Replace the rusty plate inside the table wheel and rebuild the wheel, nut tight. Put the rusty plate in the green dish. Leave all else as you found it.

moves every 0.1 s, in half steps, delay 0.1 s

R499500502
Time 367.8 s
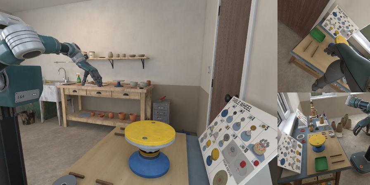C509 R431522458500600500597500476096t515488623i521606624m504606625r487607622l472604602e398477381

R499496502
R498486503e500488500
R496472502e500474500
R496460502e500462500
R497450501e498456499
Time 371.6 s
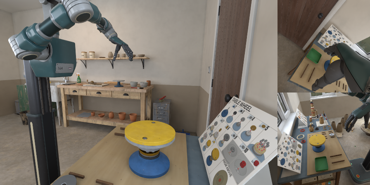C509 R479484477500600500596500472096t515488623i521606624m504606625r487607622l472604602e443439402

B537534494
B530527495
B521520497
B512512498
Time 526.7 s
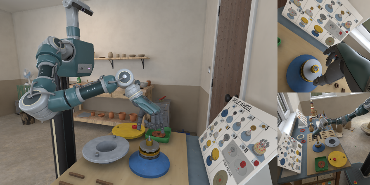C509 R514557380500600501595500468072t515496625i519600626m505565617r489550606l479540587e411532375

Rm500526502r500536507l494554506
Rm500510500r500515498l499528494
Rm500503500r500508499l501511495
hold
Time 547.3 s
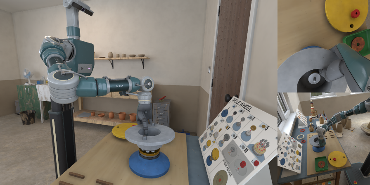C509 R509569392520572434483569570011t514534622i518559622m504561624r488559622l471558608e435515374

hold
hold
hold
R499498502500500500500t502523492i501489497m500491496
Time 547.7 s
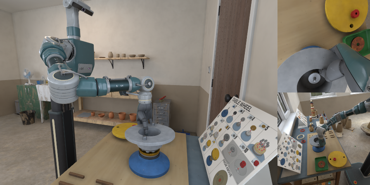C509 R509569392520572434483569570011t514534622i518559622m504561624r488559622l471558608e435515374

Rt500499500i500499500m500499500l500500501
R499496502i500501500m500501500r500501500l500501500
R498496503t500500499i500502500m500502500r500502500l500502500
R498494503t500502499i500502500m500502500r500503500l500503499
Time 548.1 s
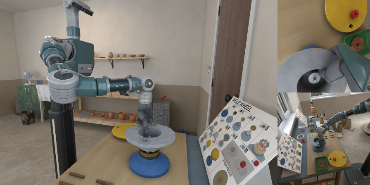C509 R510568392519573435483568571017t514529623i518560623m504562624r488559622l471559609e435515374

R497494505t500500499i500503500m500502500r500504500l500503500
R497492505t500491501i500512502m500511500r500511500l499513501
R499490506499500502500t501482502i501521502m500518500r500514500l499517501
R499488506t501485502i502516502m500514501r500512500
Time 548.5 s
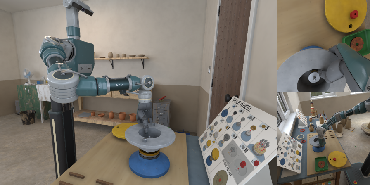C509 R509567392519573434483569571023t514528622i518566623m504567624r488565622l471564609e435515374

R497490508i502507501r500511499l501511500
R495488511499500502500l502506500
R493486519i501499500
R490488536l501501500
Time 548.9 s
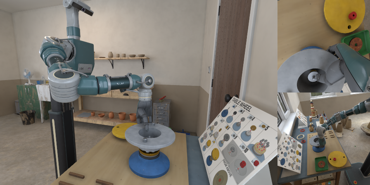C509 R509565393519573434482569570052t515513624i520581625m504581625r488580621l472582609e436514374

R485488547
R487470548
R490450539
R495444523
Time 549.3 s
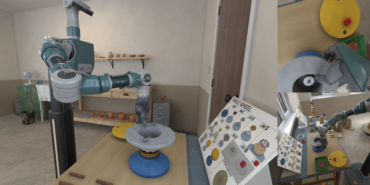C509 R507562401518572434482569570052t515513624i521580625m504581625r488581621l473583609e437515376

R495452511
R497472505
R498488503
R499498502499500502500
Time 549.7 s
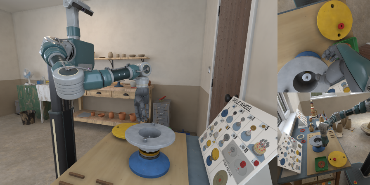C509 R506553404519573434482569570052t515513624i521580625m504581625r488581621l473583609e439512375

hold
hold
Rt500499500i500501500m500499500
Rt500494501i499508501m500488495r500494499l500499500
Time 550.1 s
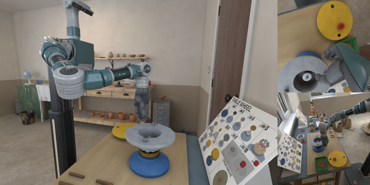C509 R506553404518573434481569570052t515513624i521580625m504581625r488581621l473583609e440512376

Rt500485501i497517501m501471479r500475488l502483498
Rt500479499i495521499m502466460r501463469l506462483
Rt500481498i495517497m502477457r502467455l506459461
Rm501491475r501484459l503475457
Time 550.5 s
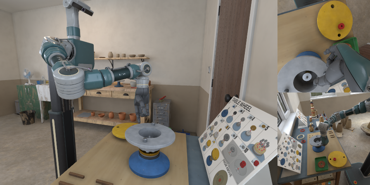C509 R506553404518573434481569570063t515496625i517601625m505547595r489549600l478553600e440512376

Ri499503499m500498491
Rm500500496r501500491l500501487
Rr501501497
R499496506502506497500t500510501i500495501l500501497
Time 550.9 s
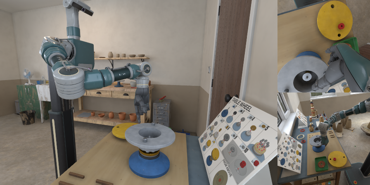C509 R506553404518573434481569570072t515488623i515606624m506543576r490540567l478538562e440512376

R499492513507520493500t500515502i500489502m500500499
R497488524512536489500t500515501i500489501
R496486533515550483500t500512500i500487500
R494486541517560480500t500505500i500492500
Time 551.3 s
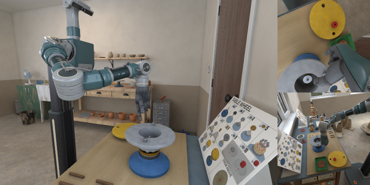C509 R506551407511576436498565576051t515503625i515594625m506543575r490541566l478539560e439513376

R493488545518566478500t501515499i501484500m500500498r500500499l501500499
R493490550520566479500t500502500i500498500m500500499r500499500l501500500
R492492551520566479500t500510500i500490500l500500499
R490494555519566477500t499496500i499503500m500500501r500500501l500499500
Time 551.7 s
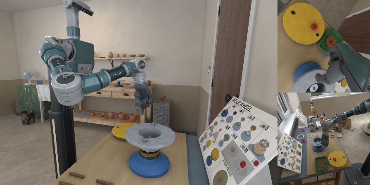C509 R504549416495584445541552575035t515513624i516582626m506543573r490540566l479539560e437518377

R489496556519566477500l500499500
R489498556518566478500l501500500
R489502556520566479500t500497500l500501500
R489512556520566479500i500501500
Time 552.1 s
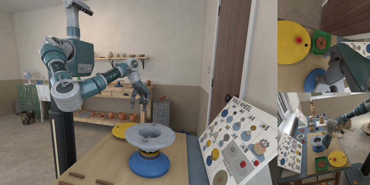C509 R502549427487592462578533553039t514510624i515584626m506543574r490540566l479539559e434525381

R487524555521566478500
R485538554518566478500
R485552554518566478500
R486564553518566478500
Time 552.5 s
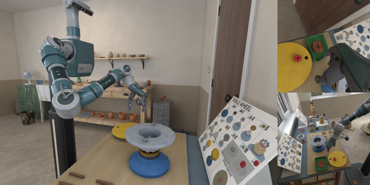C509 R499555439488598482598514515040t515509624i515584626m506543574r490540566l479539560e429536388

R486572553520562479500
R486568545516554482500
R491554534511542486500
R494534522506526490500
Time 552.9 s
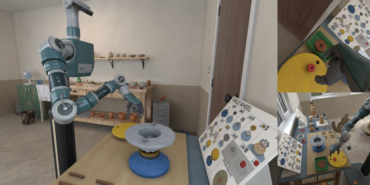C509 R497569449497600498597502475040t515509624i515584626m506543574r490540567l479539560e419548400

R498514511503512495500
hold
R499500502
hold
hold
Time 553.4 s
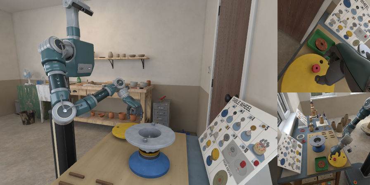C509 R497572450500600500594500467040t515509624i515584626m506543574r490540567l479539560e416551404

hold
R498524499t500505500i500495500
R497548498t500511500i500490500
R495560497t500511500i500488500e479502492
R496550500t500510500i500488500
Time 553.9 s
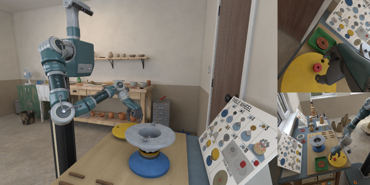C509 R497577450500600500594500467034t515513625i515580626m506543574r490540566l479539560e414551404

R497532501t500509500i500487500
Rt500509500i500494500
R501500503t500503500
Rt501505499i501492498m500500499r500500499l500500499
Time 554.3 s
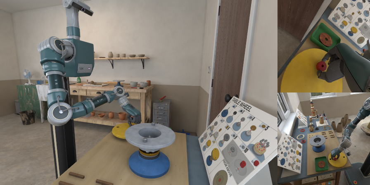C509 R496584449500600500594500467016t515524625i515567626m506543574r490540566l479539560e411552403

Rt501511497i502484496m500500497r500500497l500500497
Rt502515495i503481494l501500497
Rt502516495m500500497r500500497
Rt502519495i503482494m500500497r500500497l501501498
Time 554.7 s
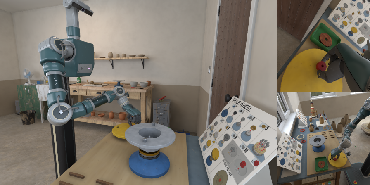C509 R497584449500600500594500467015t515524624i515564625m506543572r490540564l479539557e411552403

Rm500500497l501500498
R499486502m500500497r500500497l500500498
R500464500t501518496m500500497r500500497l500500498
R503436492
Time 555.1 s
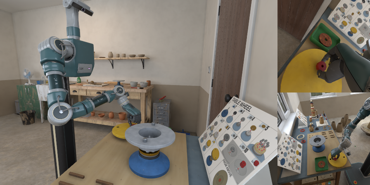C509 R497582449500600500594500467015t515524624i516564625m506544568r491540561l479540554e412551403

R506414483499500502500m500500497r499501497l500501498
R508402472
R510398464e542472474
R513408449t502519495m500501498r500501499l500501499
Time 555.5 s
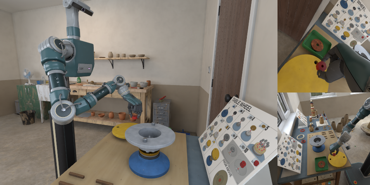C509 R498565445500600500595500467015t515524624i516564625m506544565r490541558l479541552e417549401

R518422429
R521446412
R525470403r500501499
R527488396
